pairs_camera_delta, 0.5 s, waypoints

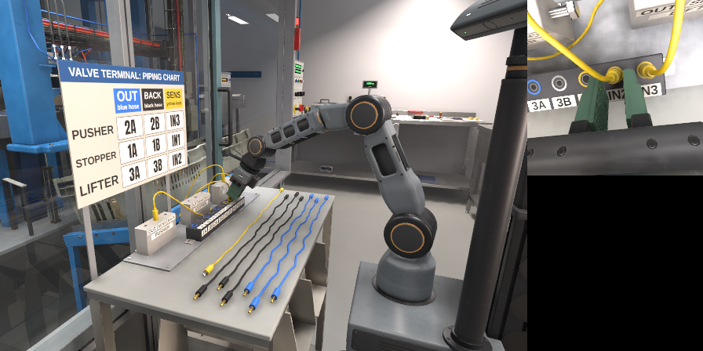R -97 58 1099, -49 78 39, 34 -24 91, 19. Base. Camera 408, 1 -97 -26

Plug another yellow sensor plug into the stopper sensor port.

position x=+42 y=-92 z=-74 rotation rx=-8.2 ry=+17.6 rz=-11.6 | base forward=+0 left=+0 turn_left=+0.0
